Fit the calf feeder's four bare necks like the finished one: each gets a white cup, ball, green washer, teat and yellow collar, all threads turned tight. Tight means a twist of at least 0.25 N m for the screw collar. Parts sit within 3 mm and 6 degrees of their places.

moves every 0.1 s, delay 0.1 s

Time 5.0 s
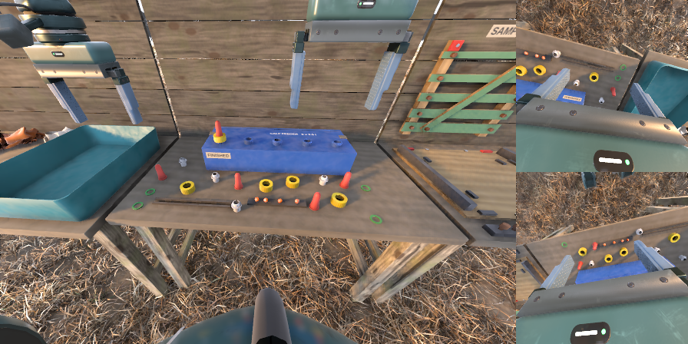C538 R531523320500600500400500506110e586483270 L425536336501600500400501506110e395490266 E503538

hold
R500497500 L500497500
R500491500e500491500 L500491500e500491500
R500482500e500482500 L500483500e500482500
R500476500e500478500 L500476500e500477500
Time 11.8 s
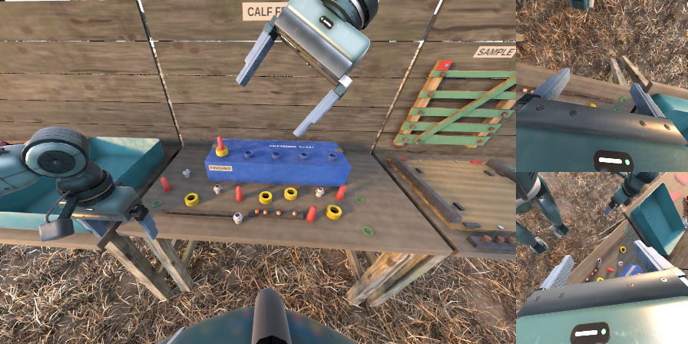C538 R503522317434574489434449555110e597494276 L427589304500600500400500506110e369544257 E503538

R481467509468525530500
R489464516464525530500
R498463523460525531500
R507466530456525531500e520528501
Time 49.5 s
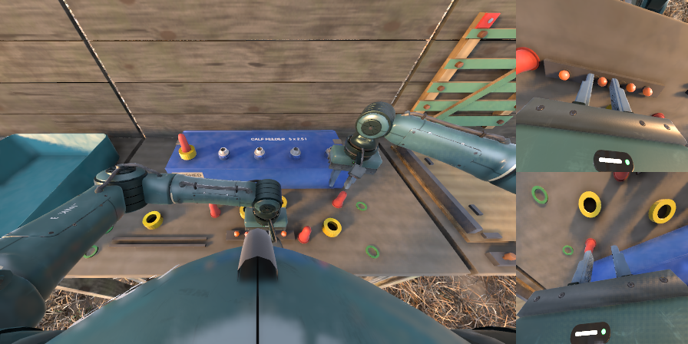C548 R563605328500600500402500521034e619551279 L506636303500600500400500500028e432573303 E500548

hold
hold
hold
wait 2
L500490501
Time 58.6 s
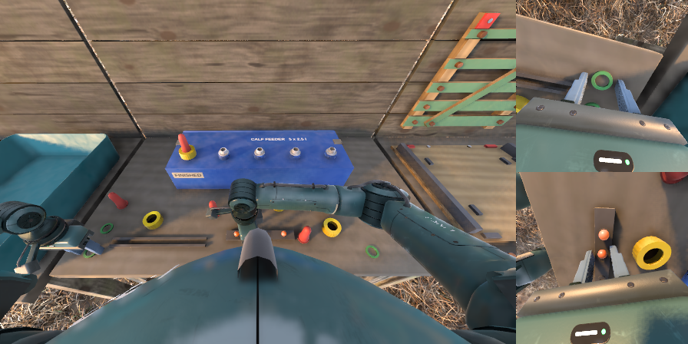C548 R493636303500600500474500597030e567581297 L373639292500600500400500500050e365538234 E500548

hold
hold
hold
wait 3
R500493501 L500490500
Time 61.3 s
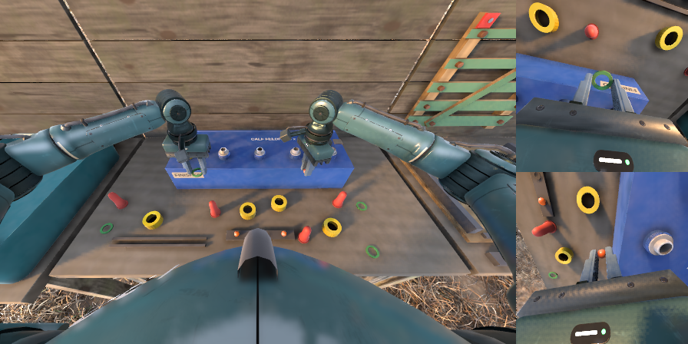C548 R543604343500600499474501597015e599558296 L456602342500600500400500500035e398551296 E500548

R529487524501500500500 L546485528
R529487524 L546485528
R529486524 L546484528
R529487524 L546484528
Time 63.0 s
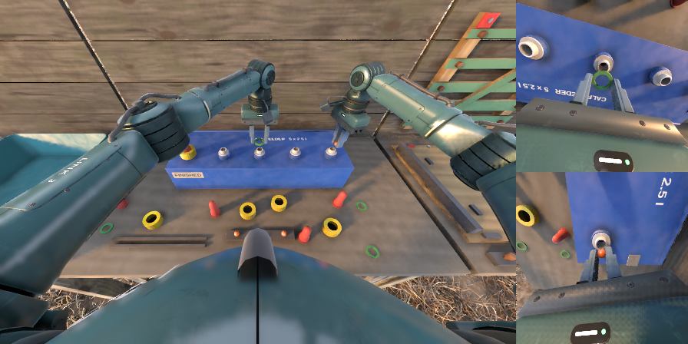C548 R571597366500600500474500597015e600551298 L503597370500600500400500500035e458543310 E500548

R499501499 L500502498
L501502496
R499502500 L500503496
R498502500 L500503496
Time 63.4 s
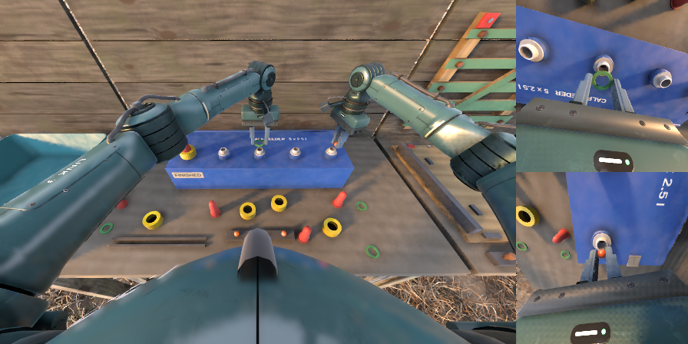C548 R571597366500600500474500597015e600551298 L503598369500600500400500500035e457544310 E500548

R498502500 L500503496e494500501
R498501499 L500503496e494499501
R498502499 L501502496
L501503495
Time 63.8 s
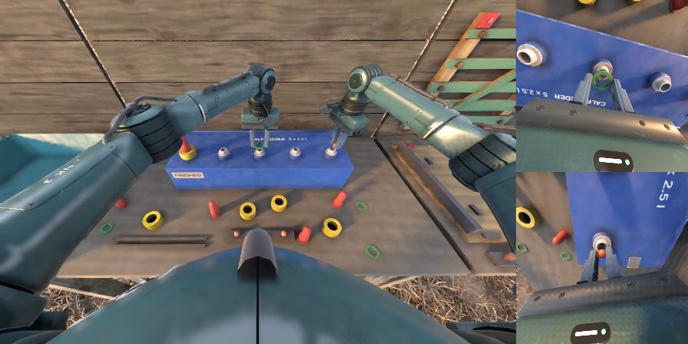C548 R570598366500600500474500597015e599551298 L503599367500600500400500500035e454544311 E500548

R499502500 L500504496
R498502500 L500504497
R498502500 L500504499
R499502500 L500505500
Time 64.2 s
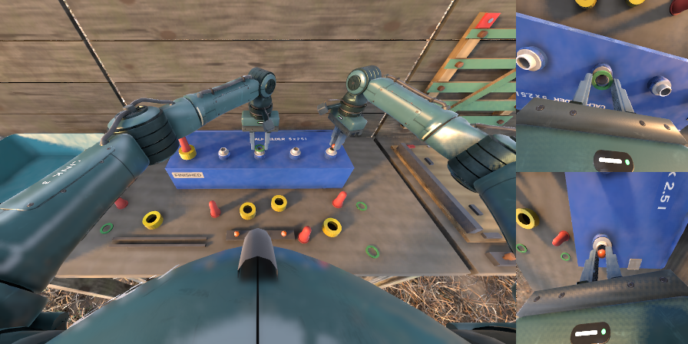C548 R570599366500600500474500597015e599552298 L503601366500600500400500500035e452545311 E500548

R500502500 L500505500
R500502500 L500505500
R500503500 L500505500
R500503500 L500505500
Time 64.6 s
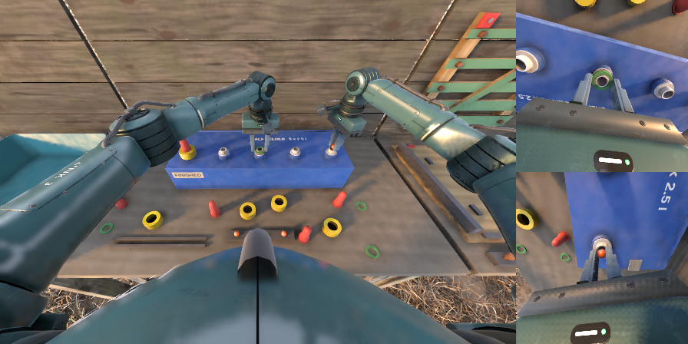C548 R569600366500600500474500597015e599552298 L503603366500600500400500500035e452547311 E500548

R500503499 L500505500
R500502499 L500505500
hold
hold
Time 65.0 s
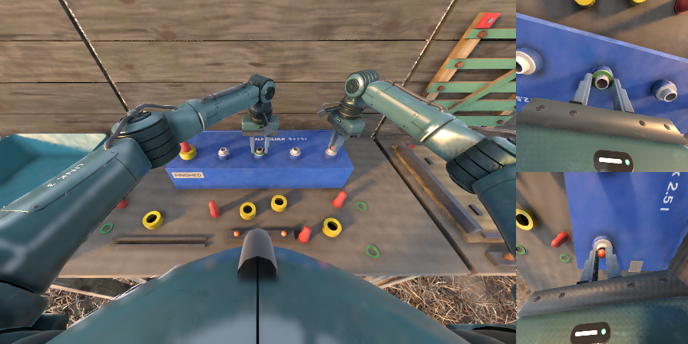C548 R569601366500600500474500597015e599553298 L503604366500600500400500500035e453548311 E500548

L500500500
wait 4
R500500500500500501510 L500500500500500500510
hold
R500501500500500500500
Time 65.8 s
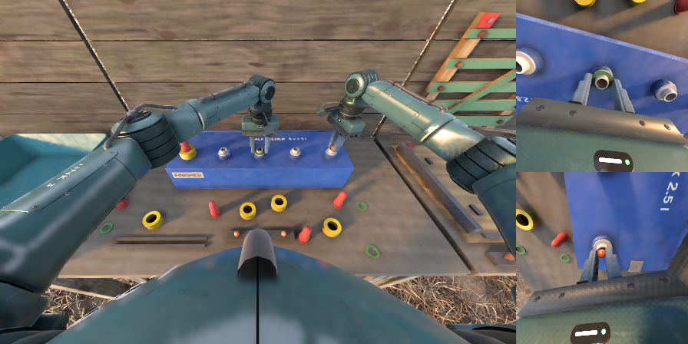C548 R569601366500600500474500597019e599553297 L503604366500600500400500500041e453548311 E500548

hold
R500500500
hold
hold
R501490499 L500491500
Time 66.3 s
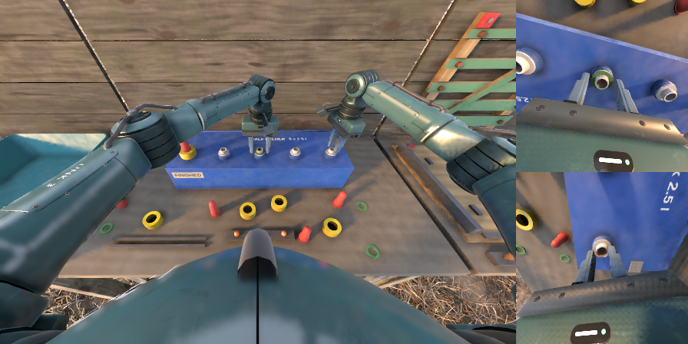C548 R570601366500600500474500597025e599553297 L503604366500600500400500500045e453548311 E500548

R503482496500499500526 L500482498500500500484
R509485489500496500500 L497482487
R516495481500491500500 L492491474
R523503472500487500500 L488503463
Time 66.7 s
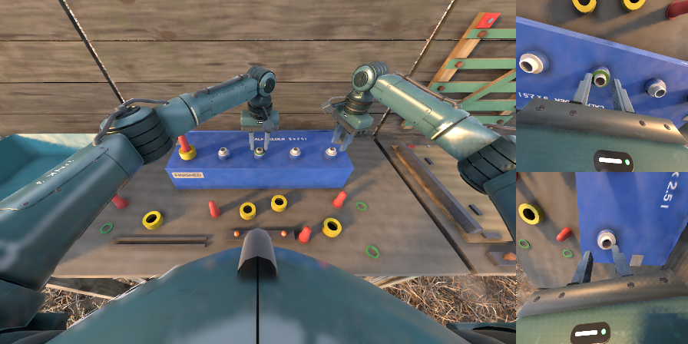C548 R572596362500600500470500595040e602551296 L502598362500600500400500500031e449546311 E500548

R528506465500485500500 L487513457
R530508463500484500500 L487518454e462514494
R529509464499484500500 L487519454
R526512468499484500500 L486519454
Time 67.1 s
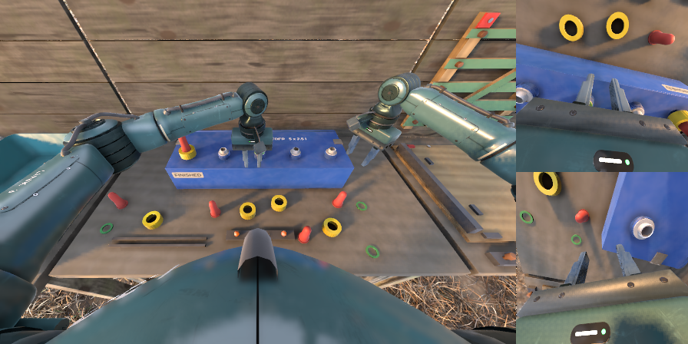C548 R584598347500600500449500586051e616552283 L497603344500600501400500500029e432551310 E500548

R522515473500484500500 L486519454
R519520476500487500500 L486519454
R517525479499490500500e513497477 L487518455
R514534483499494500500 L487518455
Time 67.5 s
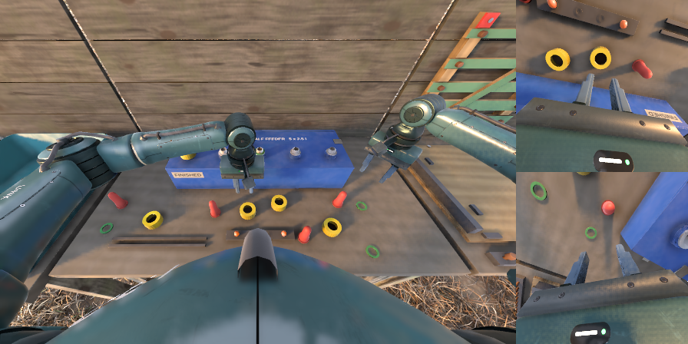C548 R593605336500600500432500573051e625552270 L491611324500600500400500500029e419557305 E500548

R512542487 L487520456
R507546492 L489527463500500501500e486513489
R503545496 L492532471
R501536499 L495529483
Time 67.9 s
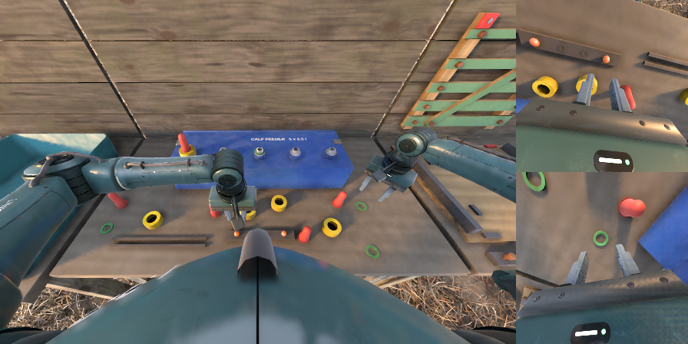C548 R598624331500600499429501570051e627555264 L486621307500600501400500500029e411563300 E500548

R500524500 L498522494
R500512501 L499512499
L500504500
hold
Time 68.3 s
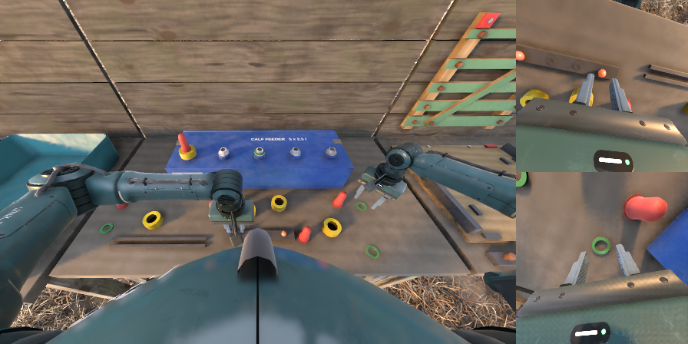C548 R598633330500600499429501570051e626558264 L484629304499600500400499500029e410568298 E500548

hold
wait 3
R500509498 L500509498
R500517497 L500517497
R500519498 L500518498
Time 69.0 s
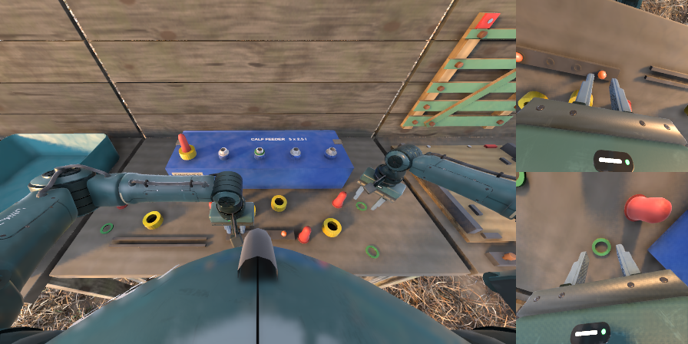C548 R598635330500600499429501571051e626559265 L485631303499600500400499500029e410569297 E500548

R500514500 L500514499
R500508500 L500508500
hold
hold
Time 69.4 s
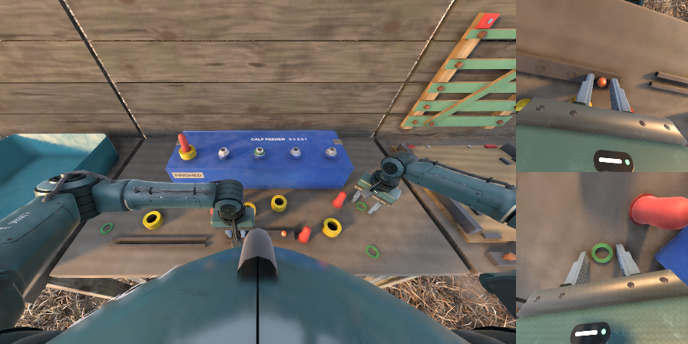C548 R598640330500600499429501571051e625561265 L485636303500600500400500500029e411572296 E500548

R500502500500500500476 L500500500500500500482
hold
hold
R499502500501500501500
hold
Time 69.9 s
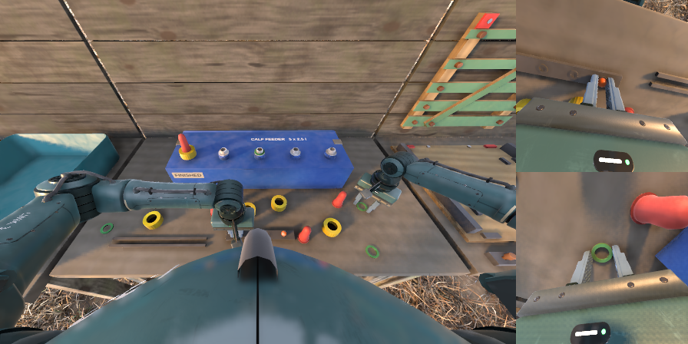C548 R598640330501600499429501571036e625561265 L485636303500600500400500500015e410572296 E500548

R499502500
hold
hold
R499492500 L500489501
R499481500 L499478503
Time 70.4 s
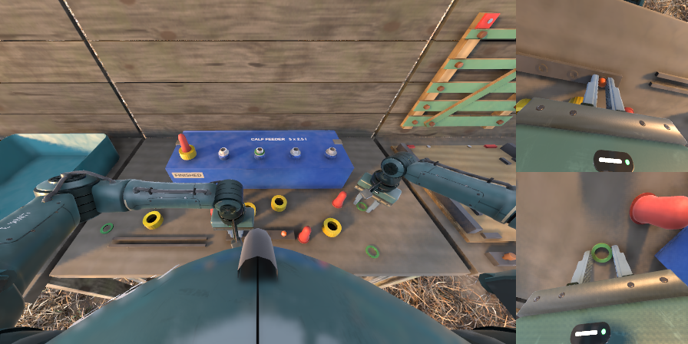C548 R598640330500600500429500571036e625561265 L484636303499600500400499500015e411572296 E500548

R500466500 L497469513
R499457500 L495465525e496476509
R498452503 L493468536
R496452507 L491473541499500500500
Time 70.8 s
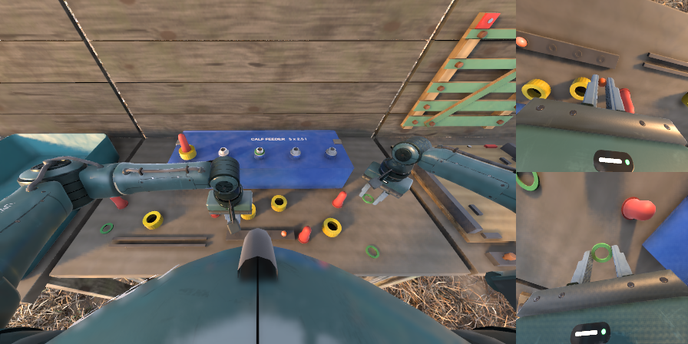C548 R597624330500600500429500571036e627556263 L483622311500600501400500500015e409565299 E500548

R492455512499500500500 L490476543
R488459519e492491521 L490476545
R483465526 L491476544
R480470531 L491476544
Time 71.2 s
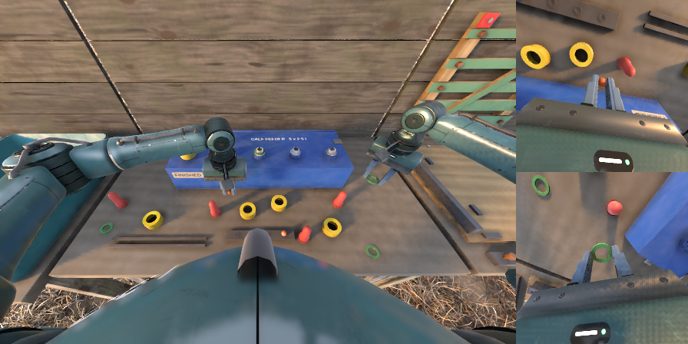C548 R593605337500600500430500571036e626552268 L479611330500600499400500500015e409557301 E500548

R476477535 L490476544
R475483538 L490476544
R474487539 L491476544
R475489539 L491477543e518481510
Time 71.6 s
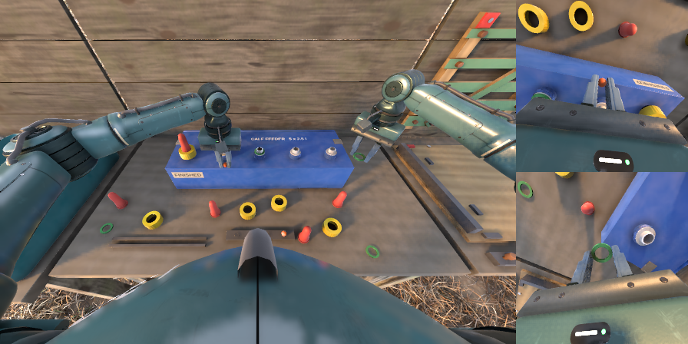C548 R583596352499600499430500571036e616551283 L475601349500600499400500500015e413551305 E500548

R475492538 L491479543
R477497535 L491484541
R485507523 L494498528
R494514510 L497511513
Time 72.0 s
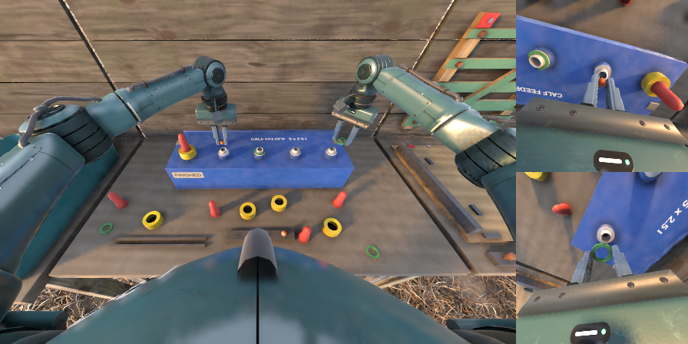C548 R573594368499600499430500571036e600549298 L471593367500600499400500500015e423544309 E500548

R500511502501500500500 L499512503
R500504500
hold
hold
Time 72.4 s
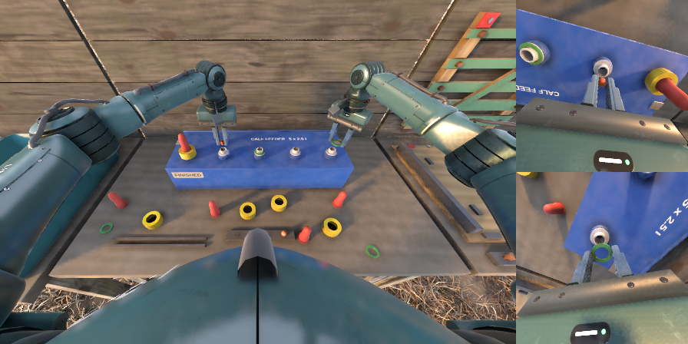C548 R572597369500600500430500571036e598550299 L471597368500600500400500500015e425545309 E500548

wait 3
R500501499
R498502498 L500501499
R497503497 L500502498
R497503497 L500502498
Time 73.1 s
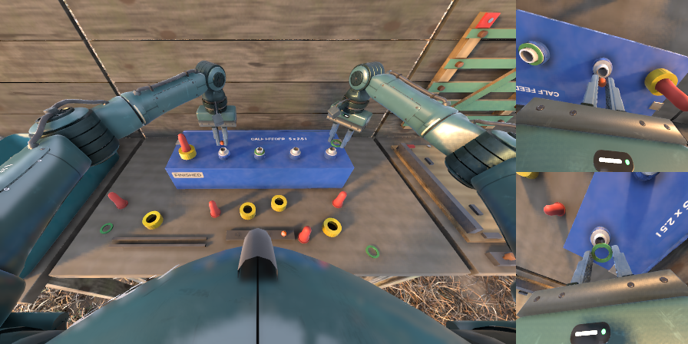C548 R572598368500600500429500571036e598551299 L471597368500600500400500500015e424545309 E500548

R497503497 L500502498
R497503496 L500502498
R497503496 L500502498
R497503497 L501502497
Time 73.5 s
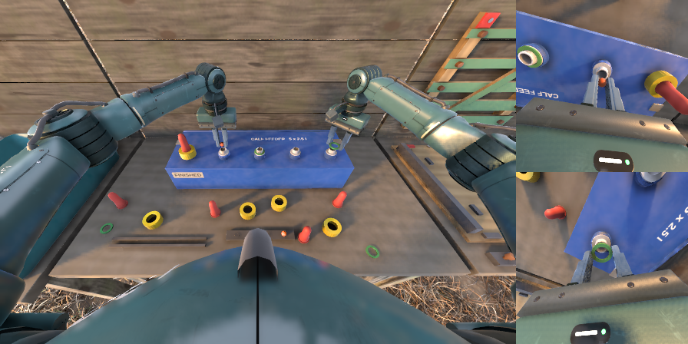C548 R570599367500600500429500571036e599552298 L471598367500600500400500500015e424546309 E500548

R497504498 L500502497
R498505498 L500503498
R499506499 L500503499
R500506500 L500502499
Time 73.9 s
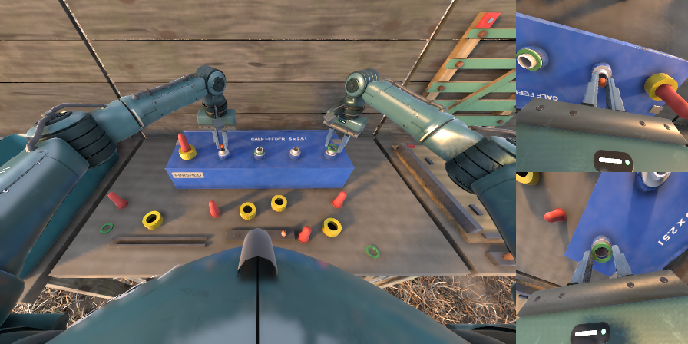C548 R569601366500600500430500571036e599553298 L471599366500600500400500500015e423546309 E500548

R500506500 L500502499
R500505500 L500503499
R500505500 L500503500
R500506500 L500503500
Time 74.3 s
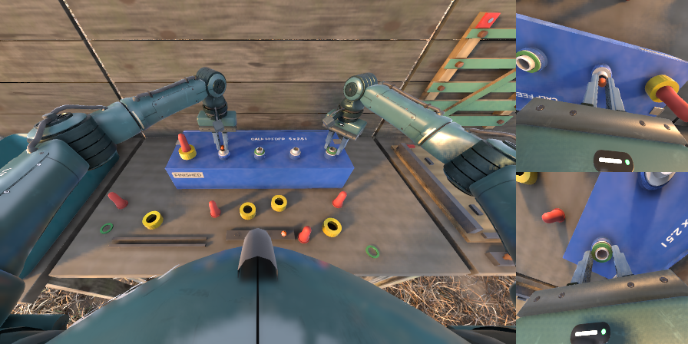C548 R569603366500600500430500571036e599554298 L471600366500600500400500500015e423547308 E500548

R500505500 L500502500
hold
hold
R500500500
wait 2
